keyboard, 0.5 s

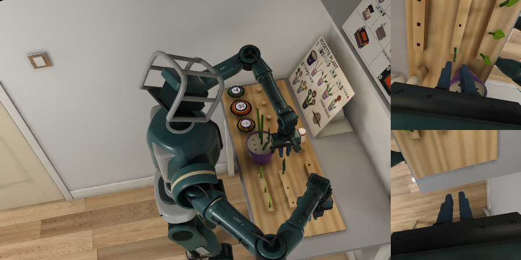R 275 1389 727, 0 100 0, 99 0 14, 13. L 223 1433 1047, 0 100 -2, -99 0 -14, 18. Base. Camera 1609, -8 76 64, 99 10 0

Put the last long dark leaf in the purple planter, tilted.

L> d3 f49
